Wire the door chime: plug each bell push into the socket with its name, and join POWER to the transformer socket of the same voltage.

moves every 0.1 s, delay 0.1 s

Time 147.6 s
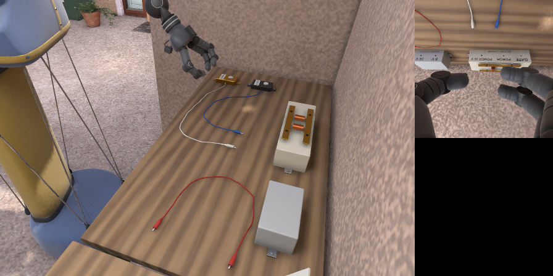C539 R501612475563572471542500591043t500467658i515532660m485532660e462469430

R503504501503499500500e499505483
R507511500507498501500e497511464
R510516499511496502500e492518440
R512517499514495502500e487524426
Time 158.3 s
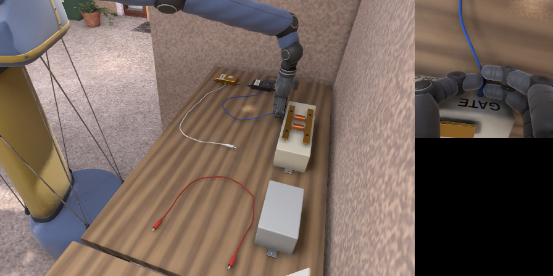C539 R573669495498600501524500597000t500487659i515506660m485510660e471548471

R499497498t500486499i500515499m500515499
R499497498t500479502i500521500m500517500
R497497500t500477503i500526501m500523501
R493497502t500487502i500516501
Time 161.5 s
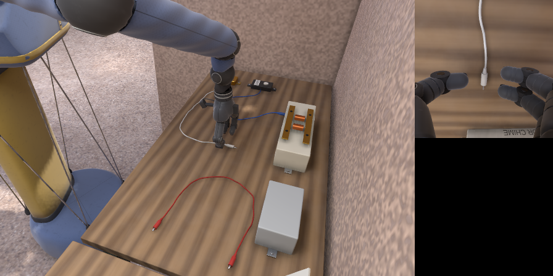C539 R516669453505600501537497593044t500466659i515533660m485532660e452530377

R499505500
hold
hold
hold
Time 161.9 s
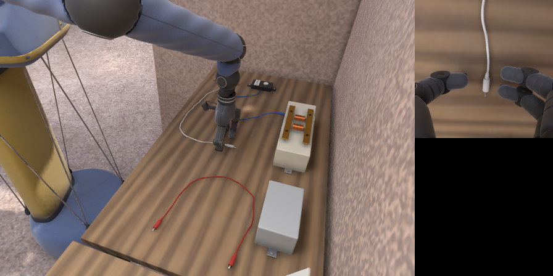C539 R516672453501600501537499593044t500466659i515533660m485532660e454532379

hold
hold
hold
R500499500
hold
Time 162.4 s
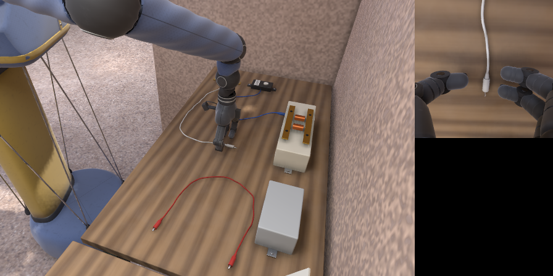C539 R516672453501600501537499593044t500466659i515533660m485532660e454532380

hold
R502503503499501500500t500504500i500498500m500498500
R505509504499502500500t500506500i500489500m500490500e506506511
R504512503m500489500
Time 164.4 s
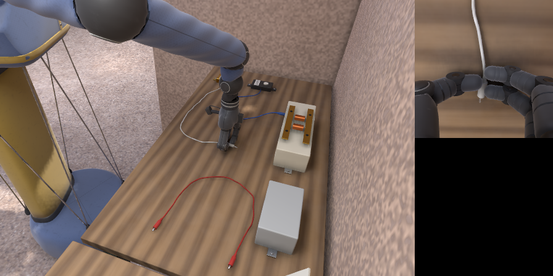C539 R520675455500600500538499592001t500487656i515509657m485512658e457534386

R532483529499495500500t500516490i500488494e519493538
R536487530499494500500t500513492i500490495m500486494e521496544
R539490530500494500500t500511495i500493497m500488496e520500546
R538494528500494499500t500509496i500495498m500490497e517504545
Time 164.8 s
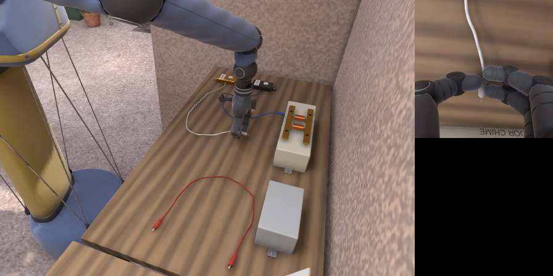C539 R535669467500600500530500595001t500486657i515508658m485511659e465532403

R537495524500495499500e516506546
R534497520500496499500t500511494i500492496m500488495e513507544
R526499512499497499500t500514492i500490495m500487493
R518499505499498499500t500516490i500488493m500485492
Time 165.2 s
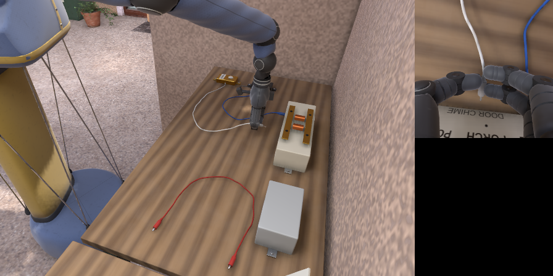C539 R549668476499600501524499597001t500486658i515508659m485511661e470532417

R508500501
Rt500513493i500492495m500487494
Rt500510494i500494496m500489495
R499498501500500499500
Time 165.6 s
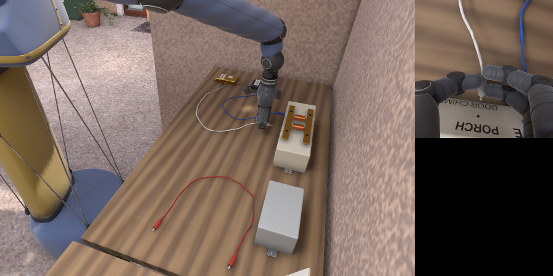C539 R554668477500600500523500597000t500486659i515507659m485511661e471533422

Ri500493496
hold
R500499501
R505499500500502500500
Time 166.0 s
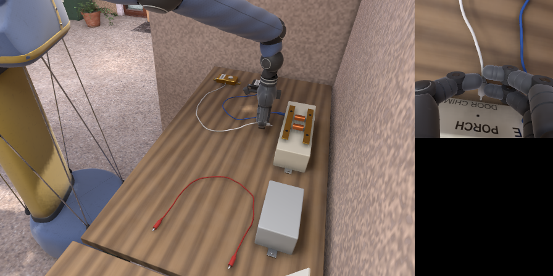C539 R554668477500600500523500597001t500486659i515508660m485511661e471533422

R511499498500503501500
R515499497500504501500
R516499496500505501500
R512499496500503501500
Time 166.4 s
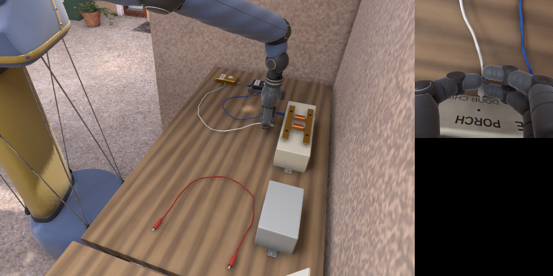C539 R559669476499600501526500596001t500486659i515508660m485511661e472535427

R507498497
R505498498
R504498499
R504498499t500513492i500491494m500487493
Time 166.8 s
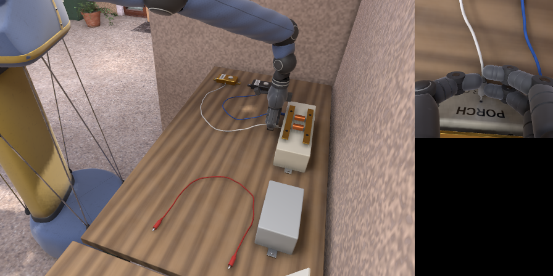C539 R563669475498600501529500596001t500486659i515508660m485511661e472537431

R504499499t500515491i500490494m500486492
Rt500517489i500488493m500484491
Rt500519488i500486492m500483490
R503498498t500521485i500484490m500480488
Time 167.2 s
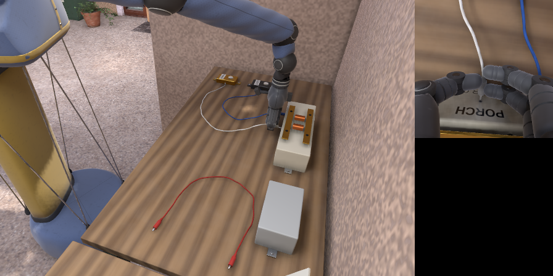C539 R563669475498600501529500596000t500486659i515508660m485511661e472538432

R500498499
R496498501
R494499503
R492498505t500520486i500486491m500481489
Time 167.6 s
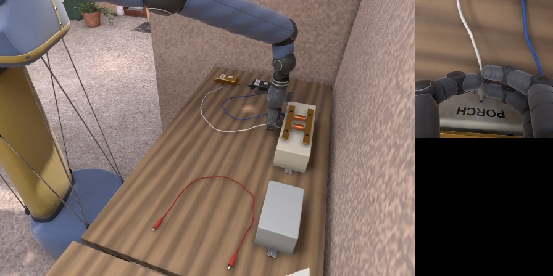C539 R562669475499600501529500596000t500486659i515506659m485511661e472537431

Rt500517489i500489493m500484491
Rt500516490i500490494m500485492
hold
hold
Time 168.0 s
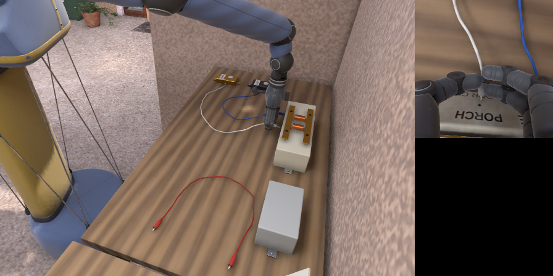C539 R561669476498600501529500596000t500486659i515506660m485511661e472537429

hold
R498499501500501500500
hold
R498498500500500500500
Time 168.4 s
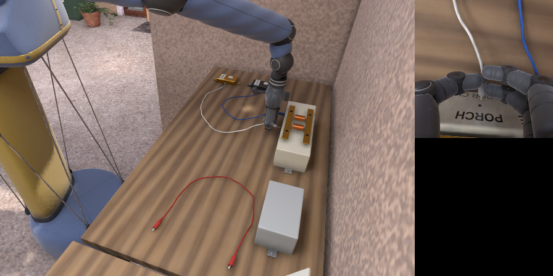C539 R561669476498600501529500596000t500486659i515506660m485511661e472537429

R499498500
R501498500
R503497499
R504497498500499501500
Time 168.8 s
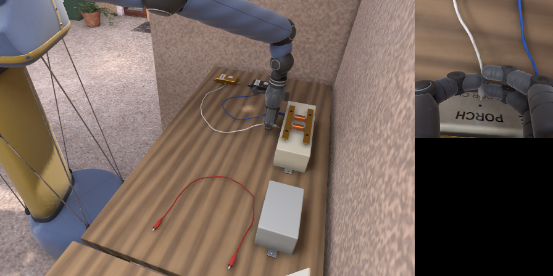C539 R561669476498600501530500596000t500486659i515506660m485511661e472537430

R504497499
R504498500
R504498499
R504498497t500518488i500487492m500483490
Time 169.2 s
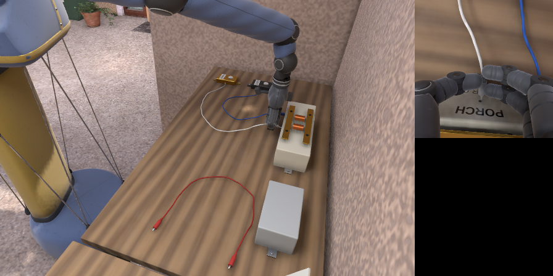C539 R563669475497600501529500596000t500486659i515506660m485511661e472538433

Rt500520486i500486490m500481488
Rt500522484i500484489m500479487
hold
hold
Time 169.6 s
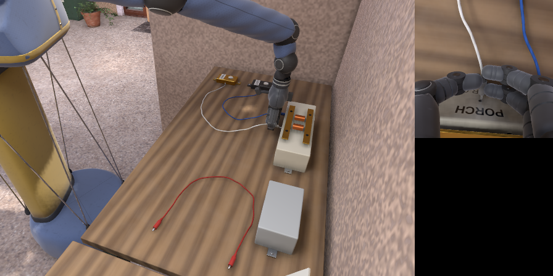C539 R563669475497600501528500596000t500487659i515506660m485511662e473538433

hold
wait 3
R500498499
R497498501
R494498502
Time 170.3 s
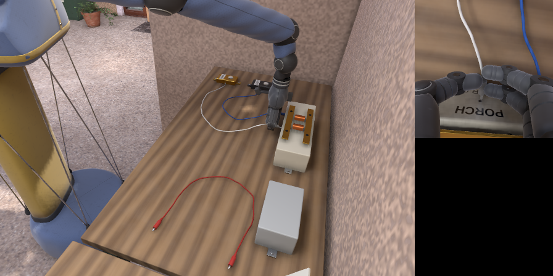C539 R563669475497600501528500596000t500487659i515506660m485511662e473538433

R492498503t500520486i500486490m500480488
Rt500517488i500488492m500483490
R496497502t500516489i500489493m500484491
R498498502
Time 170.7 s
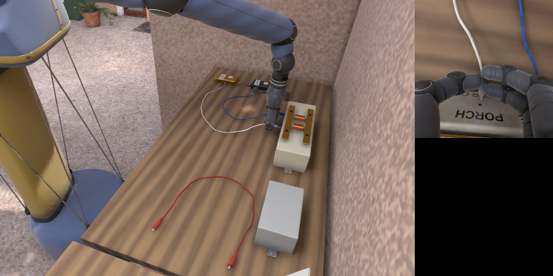C539 R561669476497600501529500596000t500487659i515506660m485511662e472537430

hold
hold
hold
R498498500
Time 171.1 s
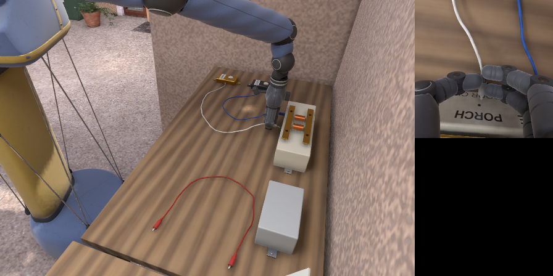C539 R561669476497600501529500596000t500487659i515506660m485511662e472537430

R497498500
hold
hold
hold
R501499499
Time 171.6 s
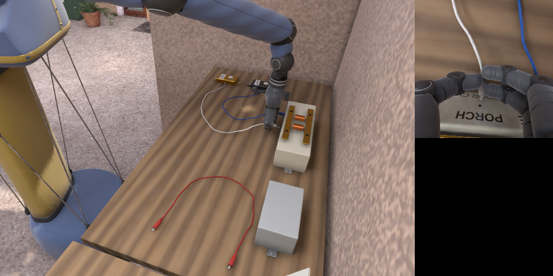C539 R560669476497600501529500596000t500487659i515506660m485511662e472537430

R504499498500501500500
R505499498
R504499498
R503499499
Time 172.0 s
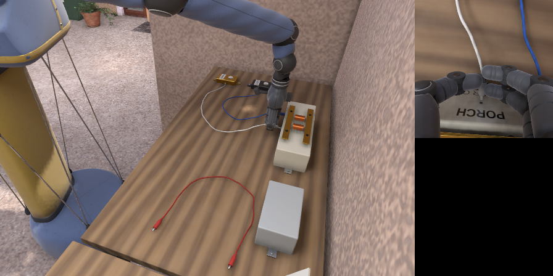C539 R562669475497600501530500596000t500487659i515506660m485511662e472538431

R504498498t500517488m500483490
R504498498t500519487i500487491m500481489
Rt500521485i500485490m500480488
Rt500522484m500479487
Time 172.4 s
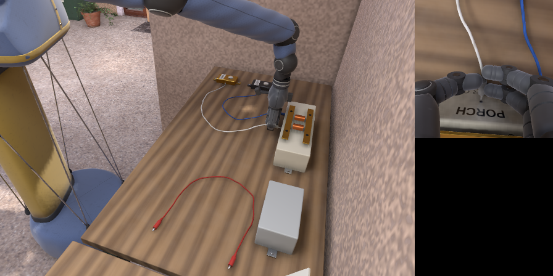C539 R563669475497600501529500596000t500487659i515506660m485511662e472539433

hold
hold
R501498499499500498500
R498498500499500496500e500496492
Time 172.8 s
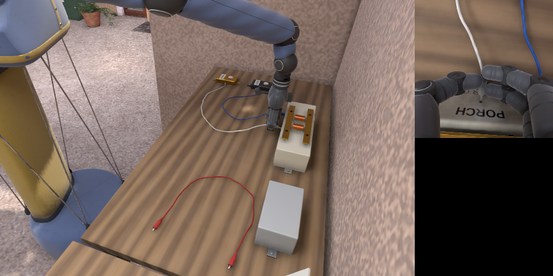C539 R563669475497600501529500596000t500487659i515506660m485511661e472539433

R496498501499500496500
R495497502499500496500
R495497502499500496500t500521485m500480488
R496497502499500496500t500518488i500489492m500483490
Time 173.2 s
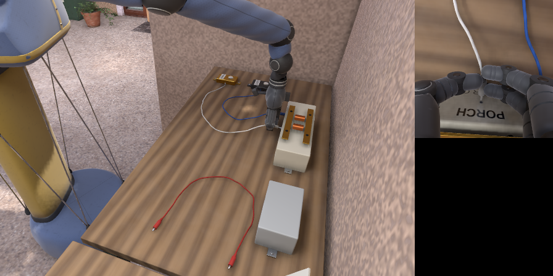C539 R562669475502600499530500596000t500487659i515505660m485511661e472536427

R497498502499500496500t500516489i500490493m500484491
R498498501499500496500
R501499500499500497500
R503499500499500498500
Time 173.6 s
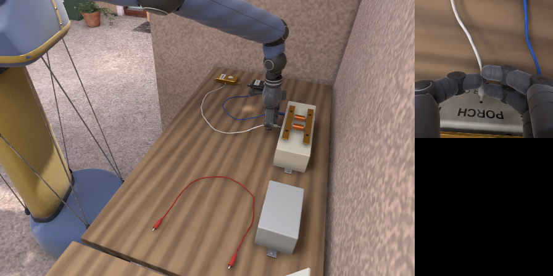C539 R561669475508600498529500596000t500487659i515505660m485511662e471534423

R504499499
R504498499500500499500
R502498499
Rt500518488i500489492m500483490
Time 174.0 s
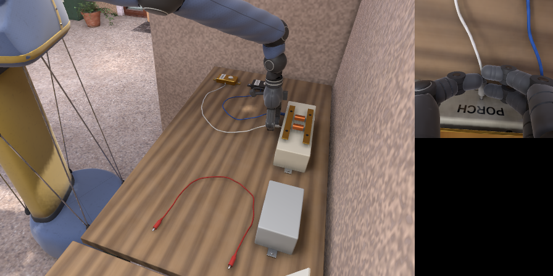C539 R563669475510599497529500596000t500487660i515506660m485511661e471535423

Rt500519487i500487491m500481489
Rt500521485i500486490m500479488
Rt500522484i500485490m500479487
R502498500
R504498499
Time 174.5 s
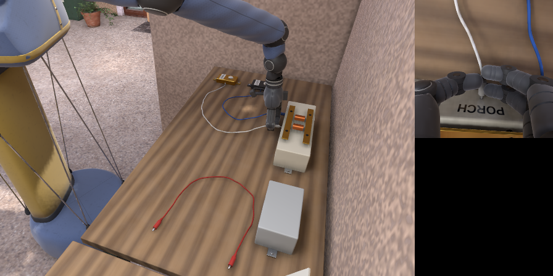C539 R564669474510599497529499596000t500487659i515505660m485511662e471535423

R505498498
R504498498
R505498498
R506498498
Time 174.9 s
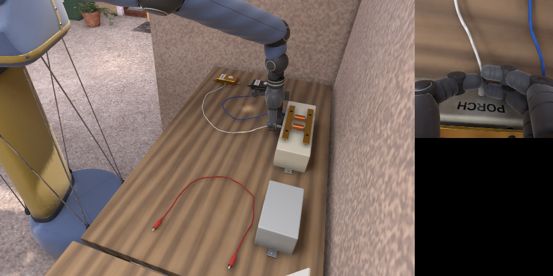C539 R565669474510599497529499596000t500487659i515505660m485511661e471536424

R507498497
R508498497
hold
hold
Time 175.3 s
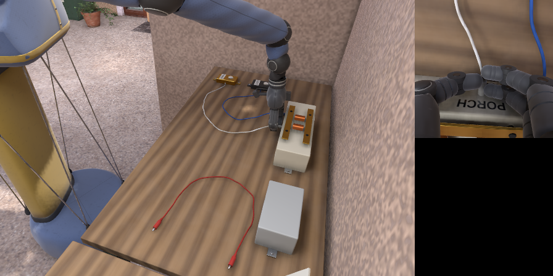C539 R566669474510599497529499596000t500487659i515505660m485511661e471536425

R503498498
R501498499t500513490i500495494m500489492
Rt500495498i500513499m500507497
R500498500t500481500i500521500m500514498
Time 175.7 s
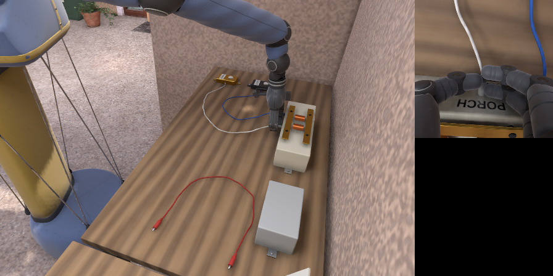C539 R566669474510599497529499596000t500487659i515506659m485511661e471536425

Rt500477502i500524501m500522500
R498498501i500520501m500519501
R497498501t500492501i500511501m500511501
R496497501t500499500i500504500
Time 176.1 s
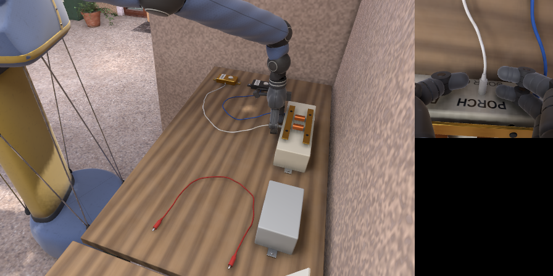C539 R566669474511599497529499596045t500465660i515532660m485532660e471536424

R493492499500500497500
R490486496501501494500t500501498
R487482488502505490500
R485482482503509488500t500501499e484491448
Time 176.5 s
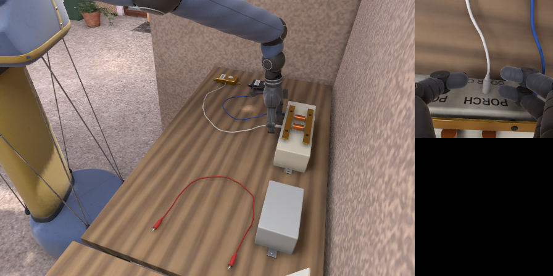C539 R563664471519598498532496595045t500466659i515533660m485533660e468532411

R483484477504511488500e480494446
R482487473505512488500e477497446
R483488470505512487500e474499446
R482489467505513487500
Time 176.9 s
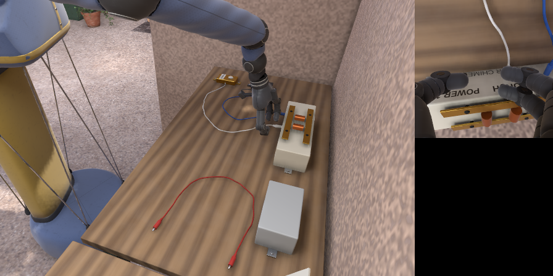C539 R557659461535594499545484588044t500466659i515533660m485533660e461529393

R482490464505513488500
R482491462506514489500e468507453
R482492460506514489500e467506456
R481492458505514490500e466506457
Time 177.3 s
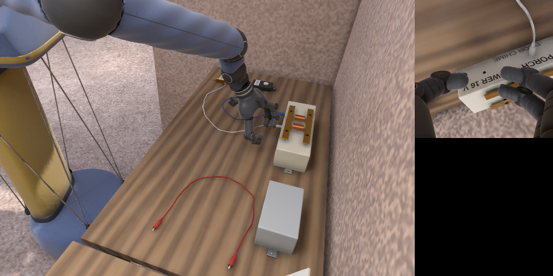C539 R551655445550586498558469575044t500466659i515533660m485533660e449529371

R480493456505515491500e465507459
R481493454506515491500e464505464
R481494453506515493500
R481494452506516495500
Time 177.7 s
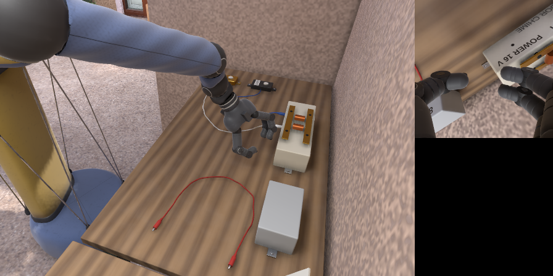C539 R543653424560579492567455558044t500466659i515533660m485533660e434531354

R482493452506516497500e468503473
R481494452506515499500e470499477
R482493453506515500500e471499479
R482494453507516502500e473499481
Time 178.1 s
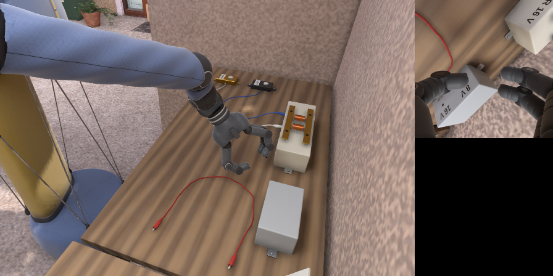C539 R536651403560578486577448537044t500466659i515533660m485533660e419531341

R482494454507515505500e477498485
R483495455507515507500e482496488
R485495457508515508500e486494491
R486495459508515509500
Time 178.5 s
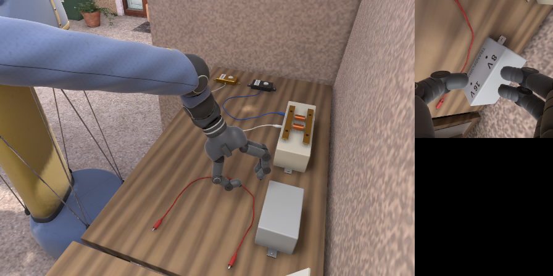C539 R528649380549585482587452509044t500466659i515533660m485533660e406529332

R486496460508514509500
R486497463508513510500
R487499464508513511500
R489501467508513511500e504498502
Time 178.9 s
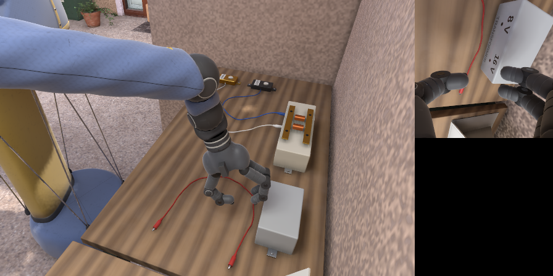C539 R522648365535593485592463488044t500466659i515533660m485533660e402528330

R490505469507513511500e509500505
R491509470507513511500e514504508
R493517472508512512500e520509512
R495525474508511512500
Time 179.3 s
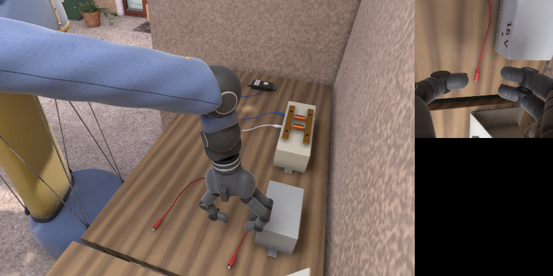C539 R518652351516598491592482466044t500466659i515533660m485533660e404528331

R498534481506507510500
R501537487504504508500
R502531494502501505500
R502520498500500502500
